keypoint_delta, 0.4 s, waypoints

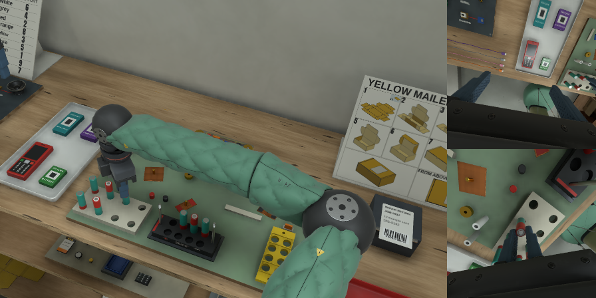R -191 810 688, 0 100 0, 46 0 -89, 16. L -516 577 841, 0 100 0, 94 0 -33, 110. Camera 1689, 5 69 72, 100 -7 0

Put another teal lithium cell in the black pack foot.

R500478500508499486493500515 L500500500501501500501500500
